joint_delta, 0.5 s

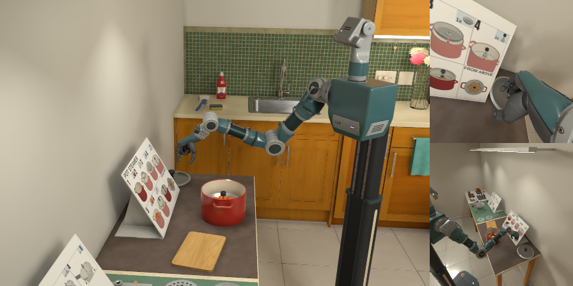R joints 17 30 21 88 8 -78 35, 538 -520 160, 13 8 -99, 58 -81 1, 28, tips 15 17 125, 15 77 126, 6 44 74, -10 40 66, -21 39 59. Torso joints 875. Base. Camera 1382 1098 912, -49 -80 -34, -85 52 2

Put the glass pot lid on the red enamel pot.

R510464585460447571630501t500500500i500500500m500500500r500500500l499500500 B500500500
